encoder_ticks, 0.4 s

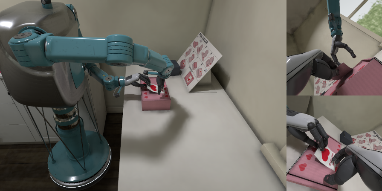R joints 102 12 -129 64 -37 33 129, 572 -38 864, -3 -7 -100, 28 96 -7, 50, tips 15 14 124, 21 79 125, 4 79 125. L joints 14 6 -53 92 -89 -52 94, 509 12 860, 86 -1 -51, -51 1 -86, 0, tips 15 -44 123, 21 -53 125, 7 -54 125. Torso joints 296. Base. Camera 396 -835 1446, 8 79 -61, 100 -9 2
3214,2180,578,2778,1629,2424,3520,50,15,14,124,21,79,125,4,79,125,2204,2119,1444,3094,1038,1455,3117,0,15,-44,123,21,-53,125,7,-54,125,296,0,0,2048

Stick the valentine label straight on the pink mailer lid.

3151,2155,632,2725,1552,2431,3553,50,15,14,124,21,79,125,4,79,125,2187,2109,1465,3120,1112,1474,3040,0,20,-79,103,19,-28,111,5,-39,116,296,0,0,2048
